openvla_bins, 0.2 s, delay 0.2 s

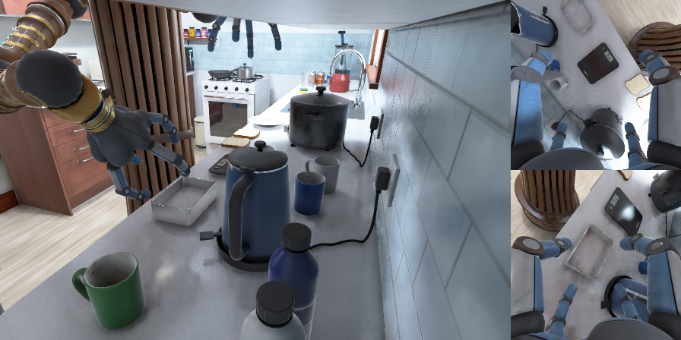R -225 -13 669, 28 43 86, 90 19 -39, 123, tips 0 -71 179, 71 0 179, 0 71 179, -71 0 179. L -36 -400 925, -2 98 17, -98 -5 17, 195, tips 0 110 179, 110 0 179, 0 -110 179, -110 0 179. Camera 434, 1 -90 -43

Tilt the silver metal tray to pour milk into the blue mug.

130 130 131 127 123 125 161 128 128 128 128 128 128 128 128 128 128 128 128 128 128 128 128 128 128 255 128 128 128 128 128 128 128 128 128 128 128 128
